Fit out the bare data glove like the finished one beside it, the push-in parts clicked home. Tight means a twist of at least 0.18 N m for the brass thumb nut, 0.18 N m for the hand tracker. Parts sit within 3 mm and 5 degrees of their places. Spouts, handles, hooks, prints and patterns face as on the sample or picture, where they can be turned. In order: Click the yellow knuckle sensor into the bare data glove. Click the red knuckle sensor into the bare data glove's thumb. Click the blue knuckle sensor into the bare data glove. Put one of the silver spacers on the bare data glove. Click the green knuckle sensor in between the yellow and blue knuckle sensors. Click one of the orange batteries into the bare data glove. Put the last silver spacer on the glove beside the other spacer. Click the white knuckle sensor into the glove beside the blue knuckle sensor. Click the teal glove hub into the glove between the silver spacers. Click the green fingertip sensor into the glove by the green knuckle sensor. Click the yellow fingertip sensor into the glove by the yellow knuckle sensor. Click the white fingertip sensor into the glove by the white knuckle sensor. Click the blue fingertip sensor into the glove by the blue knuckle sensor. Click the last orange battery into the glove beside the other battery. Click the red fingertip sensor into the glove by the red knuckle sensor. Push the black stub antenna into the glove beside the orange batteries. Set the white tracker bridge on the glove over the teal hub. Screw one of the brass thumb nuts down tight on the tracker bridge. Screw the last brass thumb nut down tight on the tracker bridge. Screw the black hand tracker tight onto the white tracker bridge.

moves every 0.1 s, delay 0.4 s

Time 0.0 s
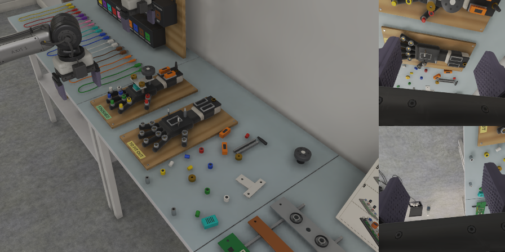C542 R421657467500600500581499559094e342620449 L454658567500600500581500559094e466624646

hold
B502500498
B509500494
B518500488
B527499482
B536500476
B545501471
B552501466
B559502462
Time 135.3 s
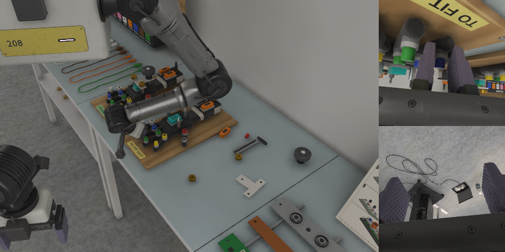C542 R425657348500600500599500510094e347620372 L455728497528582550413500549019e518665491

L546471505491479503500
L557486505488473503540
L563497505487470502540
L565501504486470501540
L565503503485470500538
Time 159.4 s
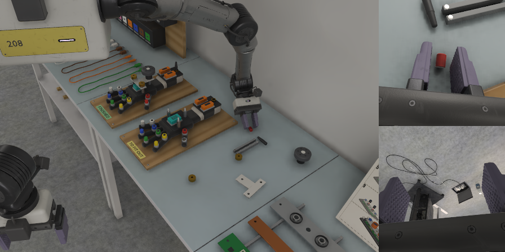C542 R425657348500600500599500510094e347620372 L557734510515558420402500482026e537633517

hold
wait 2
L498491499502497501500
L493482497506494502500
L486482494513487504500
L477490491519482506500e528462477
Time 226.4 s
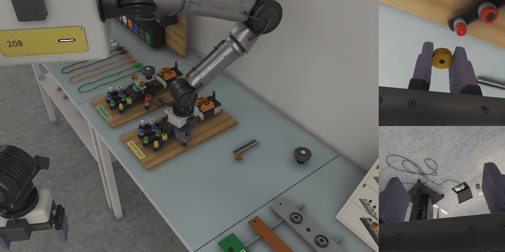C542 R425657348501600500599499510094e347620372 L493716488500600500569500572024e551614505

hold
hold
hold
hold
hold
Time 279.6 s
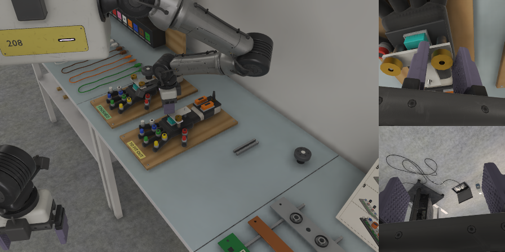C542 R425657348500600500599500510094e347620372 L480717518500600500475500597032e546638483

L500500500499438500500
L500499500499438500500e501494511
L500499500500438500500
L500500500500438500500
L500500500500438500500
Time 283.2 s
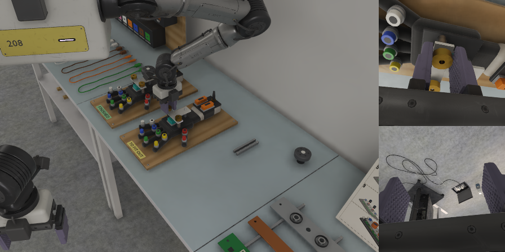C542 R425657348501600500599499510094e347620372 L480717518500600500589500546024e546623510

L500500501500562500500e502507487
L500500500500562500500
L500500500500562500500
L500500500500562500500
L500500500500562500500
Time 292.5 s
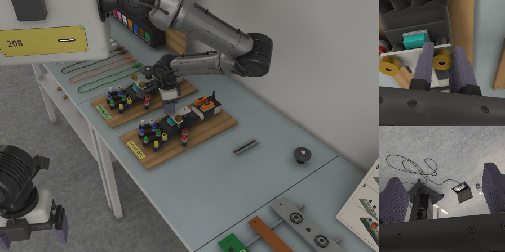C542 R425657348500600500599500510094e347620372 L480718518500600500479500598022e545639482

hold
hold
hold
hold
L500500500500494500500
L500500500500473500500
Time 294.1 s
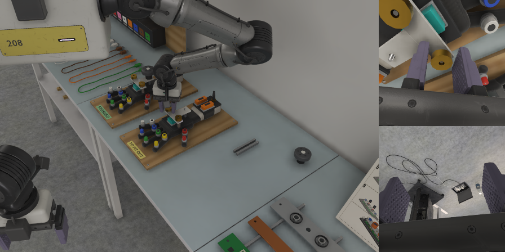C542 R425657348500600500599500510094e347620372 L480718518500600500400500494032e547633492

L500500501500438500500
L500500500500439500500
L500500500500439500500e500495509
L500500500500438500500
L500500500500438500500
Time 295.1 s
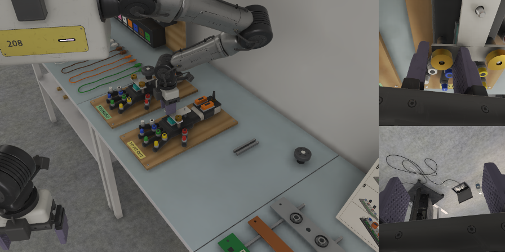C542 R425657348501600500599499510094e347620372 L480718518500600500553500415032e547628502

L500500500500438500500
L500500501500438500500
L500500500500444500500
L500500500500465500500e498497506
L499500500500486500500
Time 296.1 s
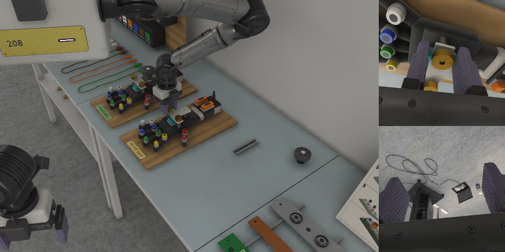C542 R425657348500600500599500510094e347620372 L480718518500600500575500566032e545622513

hold
hold
hold
L500500500500505500500
L500500500500524500500
L500500500500544500500
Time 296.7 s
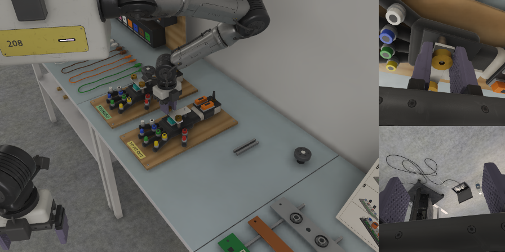C542 R425657348500600500599500510094e347620372 L480718518500600500575500566024e545622513

L500500500500555500500
L500500500500557500500e504507486
L500500500500557500500
L500500500500557500500
L500500500500557500500
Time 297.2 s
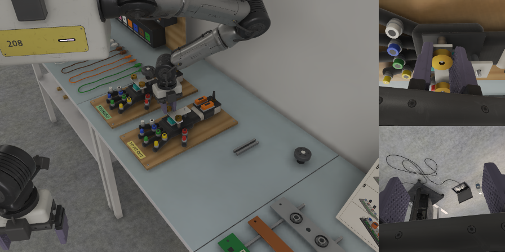C542 R425657348500600500599500510094e347620372 L480718518500600500595500531024e545623511

L500500500500557500500
L500500500500557500500
L500500500500557500500
L500500500500557500500e502506487
L500500500500557500500
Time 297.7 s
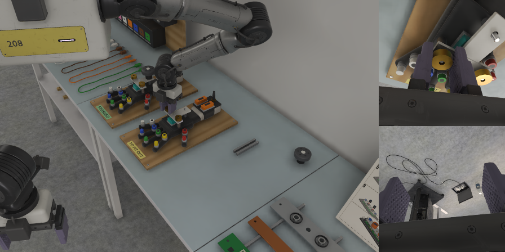C542 R425657348500600500599500510094e347620372 L480718518500600500577500436024e546626505

L500500500500557500500
L500500500500557500500
L500500500500557500500
L500500500500557500500
L500500500500557500500
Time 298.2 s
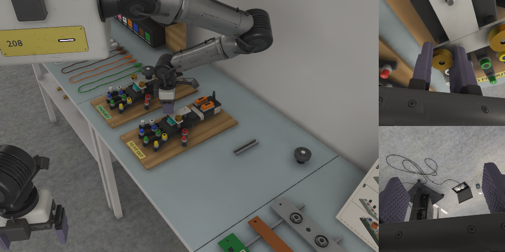C542 R425657348500600500599500510094e347620372 L480718518500600500477500403024e547630499

L500500500500557500500e499508487
L500500500500557500500
L500500500500552500500
L500500500500533500500
hold
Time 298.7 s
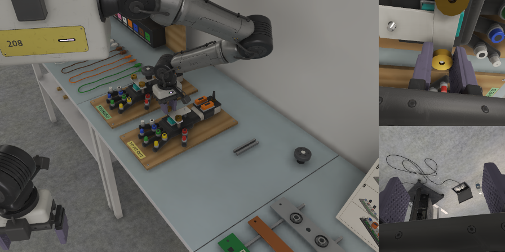C542 R425657348500600500599500510094e347620372 L480718518500600500409500457024e547632495

L500500500500503500500
hold
hold
L500500500500518500500
L500500500500535500500
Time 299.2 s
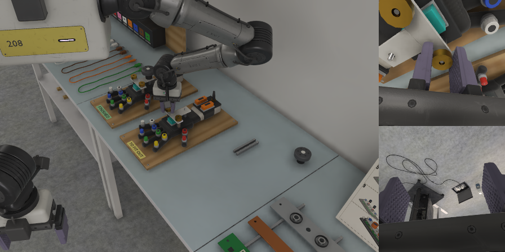C542 R425657348500600500599500510094e347620372 L480718518500600500401500514024e547634491

L500500500500544500500
L500500500500544500500e498507487
L500500500500544500500
L500500499500544500500e499503495
L500500500500543500500
L500500500500541500500
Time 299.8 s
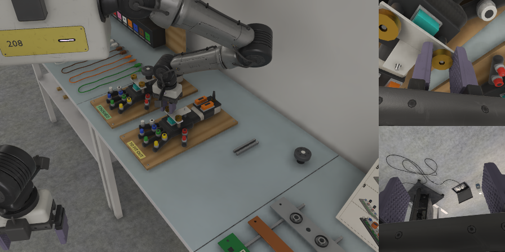C542 R425657348500600500599500510094e347620372 L480718518500600500417500556024e546636487

L500500500500528500500
hold
hold
hold
L501500500500502500510
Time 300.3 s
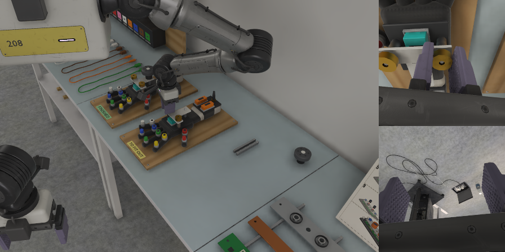C542 R425657348500600500599500510094e347620372 L480718518500600500475500597024e546638484

L501500500500502500509
hold
hold
hold
hold
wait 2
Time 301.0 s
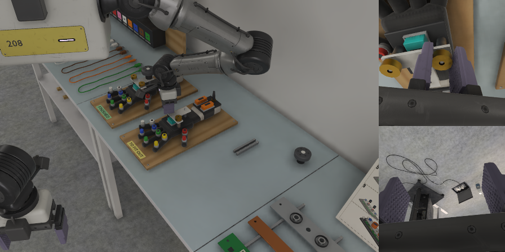C542 R425657348500600500599500510094e347620372 L480718518500600500480500598024e546638484

L500489499500499500500
L504479498500495500500
L520478493500479500500
L537486486500462500538
L548495481500452500500
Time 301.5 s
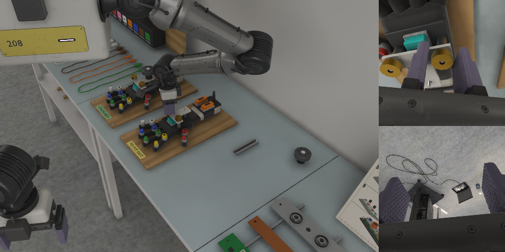C542 R425657348500600500599500510094e347620372 L480718518500600500481500598033e546638484

L551502479500448500500
L551506479500447500500
L551506480500446500500
L551505480499446500500
L551505479499446500500
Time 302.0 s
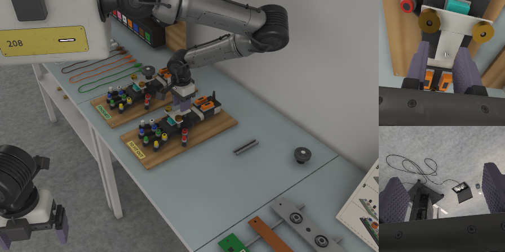C542 R425657348501600500599499510094e347620372 L497711511500600500426500567033e556614485

L551506479500446500500
L551506479500446500500
L550505480500446500500
L551505480500446500500
L551505480500446500500
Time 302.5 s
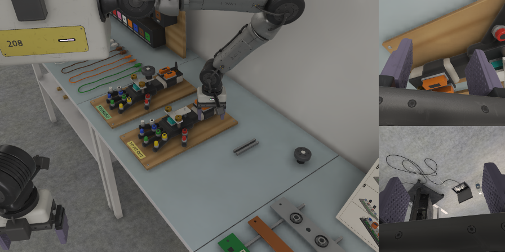C542 R425657348501600500599500510094e347620372 L523714500499600500402499479071e560596484

L551505480500447499500
L550506480501448499500
L547505481500450500500
L533504486500464500500
L517502493500481500500
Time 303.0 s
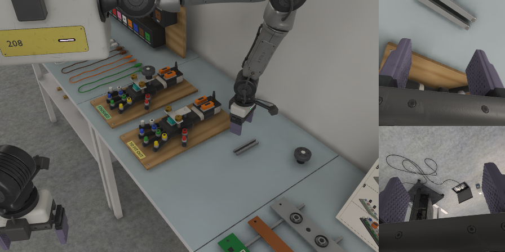C542 R425657348501600500599500510094e347620372 L549717490500600500460500408071e560590484

L507501498500491500500
L506501497500494499500
L507501497500494499500
L506501497500493500500
L506500497500493500500
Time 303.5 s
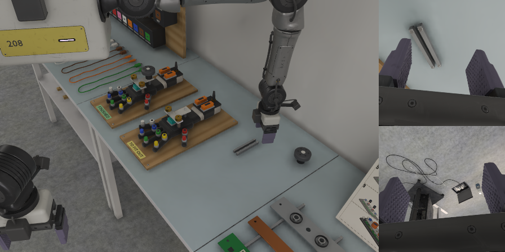C542 R425657348500600500599500510094e347620372 L564718484499600500514500401071e560590483

L507500497500493500500
L507501498501493500500
L507501497501493500500
L507501497501493500500
L507500497501493500500
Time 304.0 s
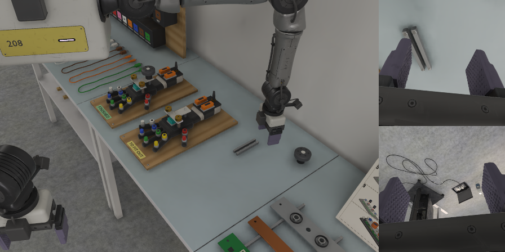C542 R425657348500600500599500510094e347620372 L567719482500600499526499403071e560591482

L507501497501493501500
L507501497500493500500
L508501497500493500500
L510501495500490500500
L514502494501486500500
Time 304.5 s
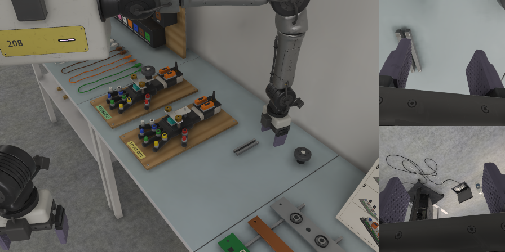C542 R425657348500600500599500510094e347620372 L570719481500600500536500407071e561592480

L516502493501483500500
L516502493500482500500
L516502493499482500500
L516502493499483500500
L519502492500480500500
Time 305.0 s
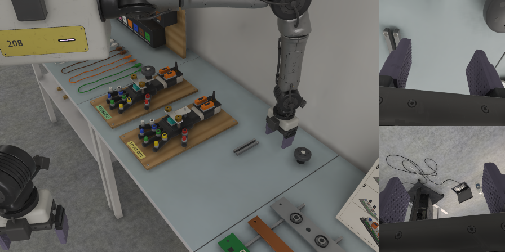C542 R425657348500600500599500510094e347620372 L576720478500600500555500417071e561593478

L524503491500476500500
L527504490500472500500
L526506490500472500500
L523510491500476500500
L517511493500481500500
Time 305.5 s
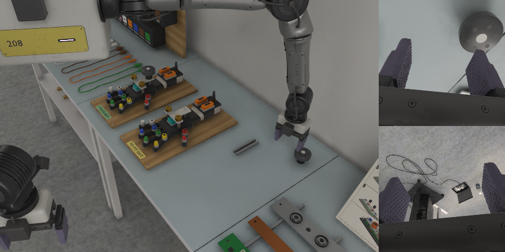C542 R425657348500600500599500510094e347620372 L584721475500600500578500437071e560596482

L508508497
L503503499
L501500500500500499500
hold
hold
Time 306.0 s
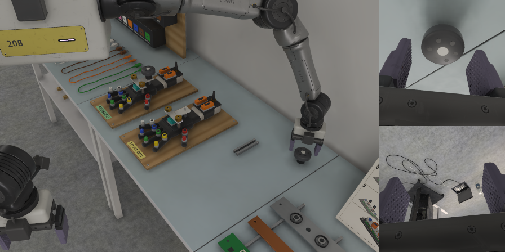C542 R425657348500600500599500510094e347620372 L596725470499600500596501474071e557610491

L500506500
L499513500
L498517500
L498516500
L499510500
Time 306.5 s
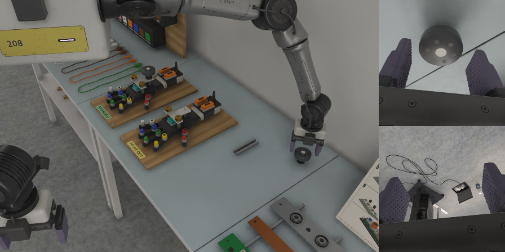C542 R425657348501600500599499510094e347620372 L596726470500600500596500474071e556611491

hold
hold
L501499499500500500460
L500499499500500500460
L500500500500500500460
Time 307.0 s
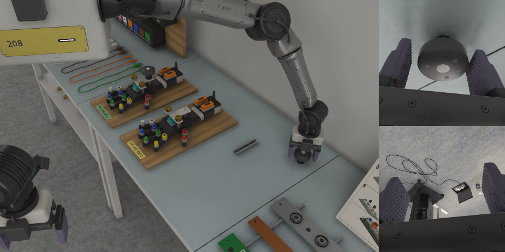C542 R425657348500600500599500510094e347620372 L595732470500600500597500474071e554618492

L500500500500500500460
L500500500500500500460
L500500500500500500490
L500500500500500500490
L500500500500500500490
hold
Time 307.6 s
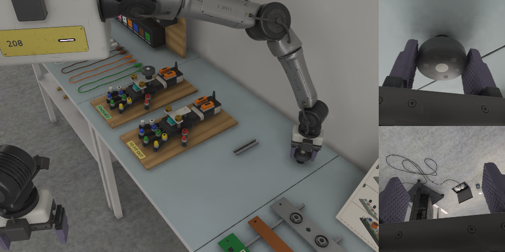C542 R425657348500600500599500510094e347620372 L595732470500600500597500474056e554618492

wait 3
L499488501500499500500
L495477503500498500500
L486474507500496500500
L474481512500494501500
L466486514500492501500
L471490513500493501500
L479494510501495500500
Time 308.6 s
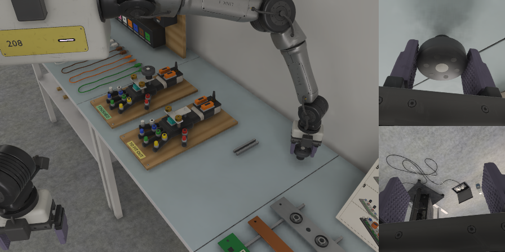C542 R425657348501600500599499510094e347620372 L593724472501600500597499476055e557607490

L484496509500496500500
L483497509500495500500
L484497508500495500500
L484497508500496500500
L484497508500496500500
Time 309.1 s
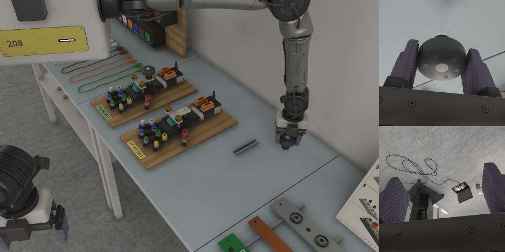C542 R425657348500600500599500510094e347620372 L580720478500600500599500487055e561594479

L486497507500496501500
L488497506500497501500
L491498505500498500500
L491498505500498500500
Re500500500 L491499505500498500500e499498510
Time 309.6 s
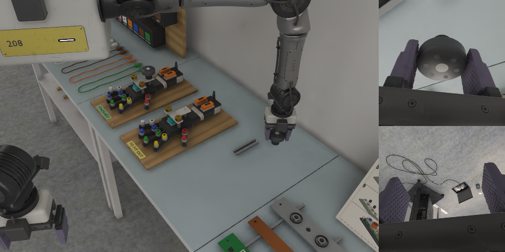C542 R425657348500600500599500510094e347620372 L572719482500600500600500495055e561591480

Re500499500 L491498505500498500500e499498511
Re499499500 L491499505500497500500e499498511
L490499505500497500500
L491499504500498500500
L491498505500498500500
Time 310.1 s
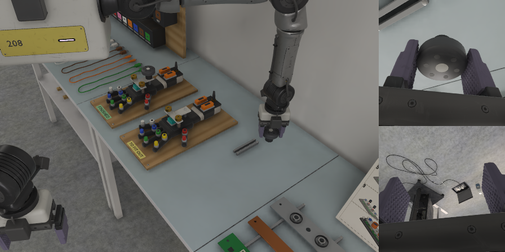C542 R425657348501600500599499510094e347620372 L568718484500600500600500498055e560590483

L491498505
L491498505500498500500e499498506
L491499504500497500500e499499503
L488498506500496500500e500498503
Re501500500 L471495514500493500500e498496510
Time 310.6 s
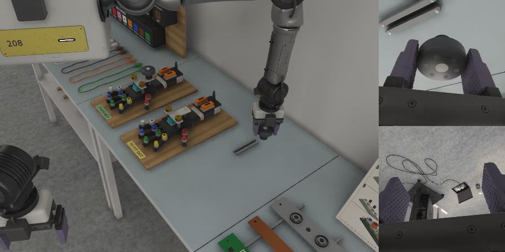C542 R425657348500600500599500510094e347620372 L563717486499600500600501502055e560589486

L452492523500488500500e498495512
L441490527499485500500e499498508
L440490528500485500500e500504498
L440490528500485500500e503512489
L440490528500485500500e504522483
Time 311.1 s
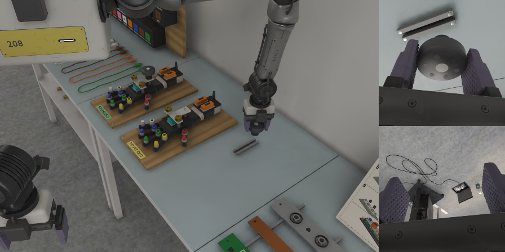C542 R425657348501600500599499510094e347620372 L551715492500600500599500513055e559587491

L439490528500484501500e501531482
L441490528500484501500e498537488
L442491527500485500500e495543496
L442492529500485500500e491546507
L449498525500487500500
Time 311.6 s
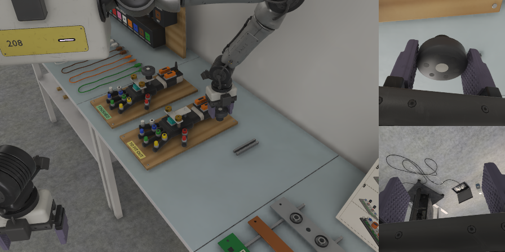C542 R425657348500600500599500510094e347620372 L520710507500600500592500539055e560595485

L468504517500492500500
L488505507500497500500
hold
L500500501
hold
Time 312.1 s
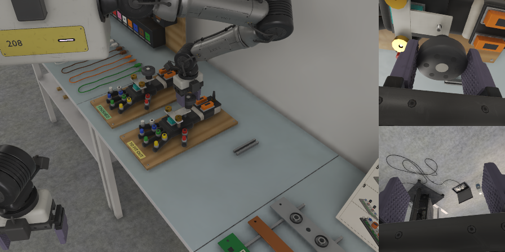C542 R424657348500600500599500510094e347620372 L497707518500600500582500557055e557612486

L500500500
L501502500
L501505501
L500508500e498503504
L499508500e498503505
L500505500
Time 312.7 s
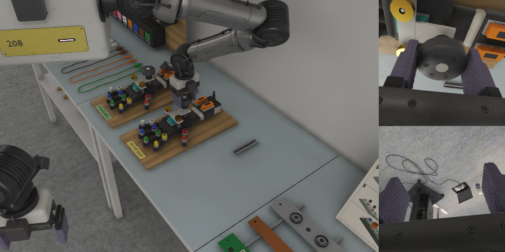C542 R425657348500600500599500510094e347620372 L495708519500600500581500558055e555617487

hold
hold
L500501500500524500500
L500501500500548500500
L500501500500561500500
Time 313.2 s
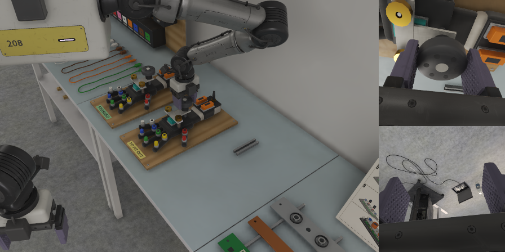C542 R425657348500600500599500510094e347620372 L495711519500600500581500558055e555618488

L501501501500563500500
L501501501500563500500
L501501501500563500500
L501501501500563500500e499502499
L501501500500563500500
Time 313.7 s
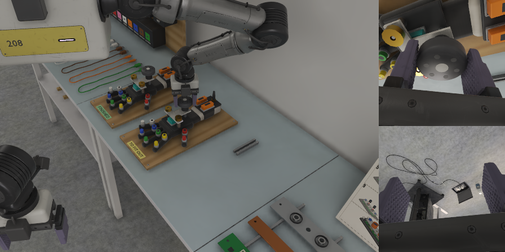C542 R425657348500600500599500510094e347620372 L495711519500600500600500499055e555619487

L501501500500563500500
L501501500500562500500e500499501
L501501500500562500500
L501501500500563500500e499500502
L501501500500563500500
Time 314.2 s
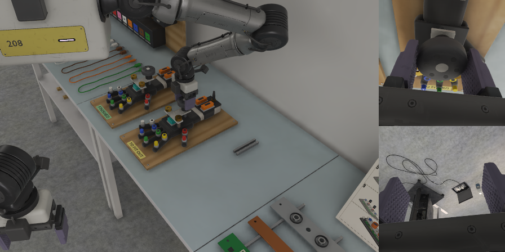C542 R425657348500600500599500510094e347620372 L495711519499600500545500411055e555619486

L501501500500562500500e499501501
L501501500500562500500
L501501500500563500500e500500500
L501501500500563500500
L501501500500562500500e500500501
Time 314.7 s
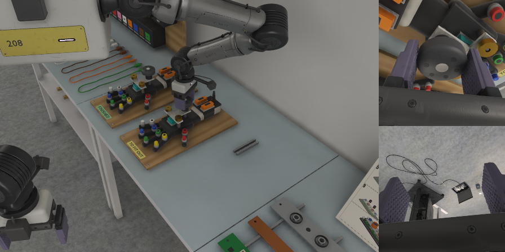C542 R425657348500600500599500510094e347620372 L495711519500600501433500426055e555619486

L501501500500562500500
L501501500500562500500e500500500
L501501500500563500500e500499501
L501502500500562500500
L500502500500562500500e500501501
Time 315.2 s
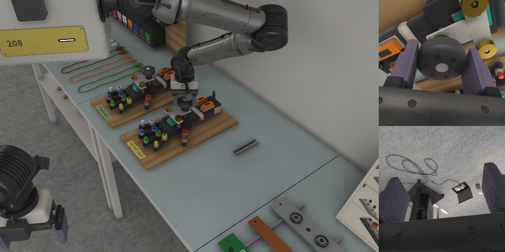C542 R425657348500600500599500510094e347620372 L495711519500600501403500525055e555620486

L500502500500558500500
L500501500500538500500
L500501500500516500500
hold
hold
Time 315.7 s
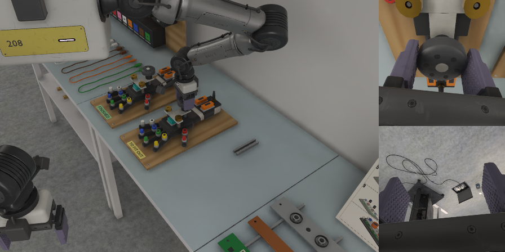C542 R425657348500600500599500510094e347620372 L495711519500600500476500597055e555620486

L500502500500499500510
L500502500500499500508
hold
hold
L500500500500496500500
L500499500500476500500
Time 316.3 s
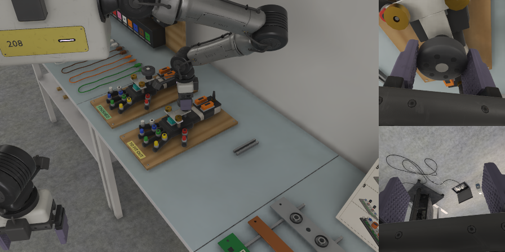C542 R425657348501600500599499510094e347620372 L495711519500600500490500600055e554620486

L500499500500453500500
L500499501500441500500
L500500501500438500500
L500500500500438500500
L500500500500438500500
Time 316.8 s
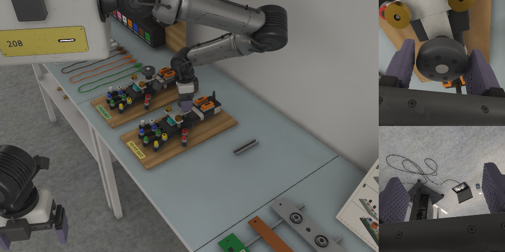C542 R425657348500600500599500510094e347620372 L495712519500600500469500595063e555619487

L500499500500438500500
L500499500499438500500
L500500500499438500500
L500500500500438500500
L500500500500438500500e500499501
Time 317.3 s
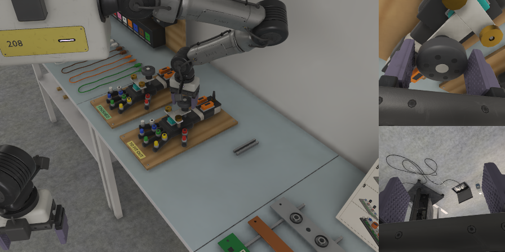C542 R425657348501600500599499510094e347620372 L495712519500600501401500517063e555617490

L500500500500438500500
L500500499500438500500
L500500500500438500500
L500500500500438500500
L500500500500438500500
